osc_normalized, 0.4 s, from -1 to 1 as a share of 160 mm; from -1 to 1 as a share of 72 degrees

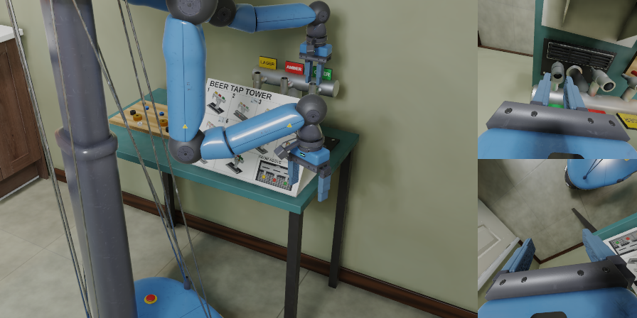R 290 -401 186, 1 -1 -100, 0 100 -1, 94. L 678 -49 277, 0 0 -100, -35 94 0, 28. Base. Camera -616 -1202 969, 55 66 -50, 76 -64 -1

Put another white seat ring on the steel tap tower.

[0.000, 0.000, 0.000, 0.000, 0.000, 0.000, -1.00, -0.022, 0.022, 0.035, 0.003, -0.006, 0.000, 0.41, 0.000, 0.000, 0.000]
